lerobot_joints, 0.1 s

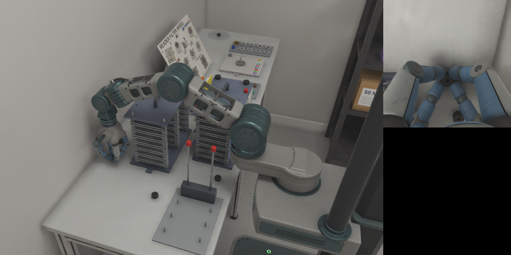R joints 0 0 57 64 0 58 44, 730 -6 20, 0 0 -100, 71 -71 0, 18, tips 0 -17 157, 18 0 157, 0 20 157, -20 0 157. Torso joints 577. Base. Camera 135 866 951, 24 -75 -62, -95 -31 1
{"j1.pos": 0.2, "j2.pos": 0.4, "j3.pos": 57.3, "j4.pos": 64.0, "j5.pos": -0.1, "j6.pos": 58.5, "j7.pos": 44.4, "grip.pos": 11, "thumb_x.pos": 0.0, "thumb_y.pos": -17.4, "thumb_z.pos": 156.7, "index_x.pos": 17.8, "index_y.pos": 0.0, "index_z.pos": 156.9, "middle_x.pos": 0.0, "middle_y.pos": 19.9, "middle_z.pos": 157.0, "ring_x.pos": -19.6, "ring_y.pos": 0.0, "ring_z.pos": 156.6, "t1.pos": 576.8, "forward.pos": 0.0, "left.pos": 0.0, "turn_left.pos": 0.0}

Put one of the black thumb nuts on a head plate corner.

{"j1.pos": 0.4, "j2.pos": 0.1, "j3.pos": 55.9, "j4.pos": 64.1, "j5.pos": -0.1, "j6.pos": 59.8, "j7.pos": 42.6, "grip.pos": 2, "thumb_x.pos": 0.0, "thumb_y.pos": -6.1, "thumb_z.pos": 151.3, "index_x.pos": 0.3, "index_y.pos": 0.0, "index_z.pos": 147.4, "middle_x.pos": 0.0, "middle_y.pos": 2.5, "middle_z.pos": 148.3, "ring_x.pos": -3.2, "ring_y.pos": 0.0, "ring_z.pos": 148.0, "t1.pos": 576.9, "forward.pos": 0.0, "left.pos": 0.0, "turn_left.pos": 0.0}
